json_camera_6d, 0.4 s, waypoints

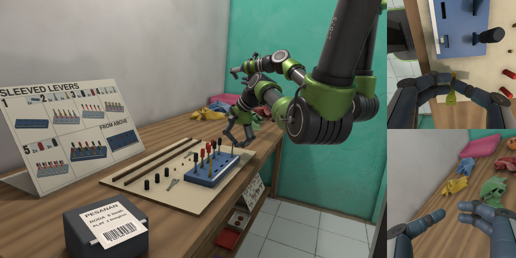R 213 -230 1244, -33 26 91, 92 30 25, 19, tips 0 -18 130, 12 18 130, -12 17 131. L 162 63 974, -3 96 27, -78 -19 59, 0, tips 0 9 129, 12 -7 131, -12 -8 130. Base. Camera 364, 4 -96 -27
{"right": {"position": [0.213, -0.230, 1.244], "rotation": [0.209, -0.919, 0.335, 0.922, 0.299, 0.247], "gripper": 0.019, "thumb": [0.000, -0.018, 0.130], "index": [0.012, 0.018, 0.130], "middle": [-0.012, 0.017, 0.131]}, "left": {"position": [0.162, 0.063, 0.974], "rotation": [-0.619, 0.190, -0.762, -0.784, -0.192, 0.590], "gripper": 0.000, "thumb": [0.000, 0.009, 0.129], "index": [0.012, -0.007, 0.131], "middle": [-0.012, -0.008, 0.130]}, "base": [0.000, 0.000, 0.000]}

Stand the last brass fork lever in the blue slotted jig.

{"right": {"position": [0.213, -0.230, 1.244], "rotation": [0.209, -0.919, 0.335, 0.922, 0.299, 0.247], "gripper": 0.018, "thumb": [0.000, -0.018, 0.130], "index": [0.012, 0.018, 0.130], "middle": [-0.012, 0.017, 0.131]}, "left": {"position": [0.160, 0.014, 0.951], "rotation": [-0.677, 0.046, -0.734, -0.633, -0.545, 0.549], "gripper": 0.000, "thumb": [0.000, 0.004, 0.126], "index": [0.012, -0.003, 0.128], "middle": [-0.012, -0.004, 0.128]}, "base": [0.000, 0.000, 0.000]}
